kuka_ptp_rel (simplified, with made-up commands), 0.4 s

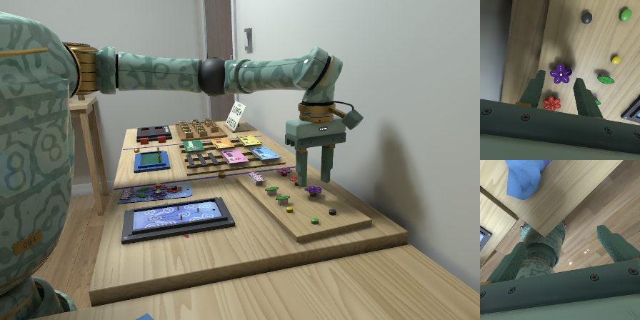R joints 162 59 -121 128 158 -109 96, 385 -255 1025, 0 0 -100, 0 -100 0, 110. L joints 97 35 -78 69 120 -115 21, 638 266 850, 0 -1 -100, -77 -64 1, 45. Torso joints 199. Base. Camera 702 -398 1103, -30 90 -31, 95 30 -3

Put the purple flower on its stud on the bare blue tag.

L: PTP_REL {A1 -1.16, A2 -0.03, A3 0.11, A4 0.03, A5 -1.35, A6 1.26, A7 -0.68}
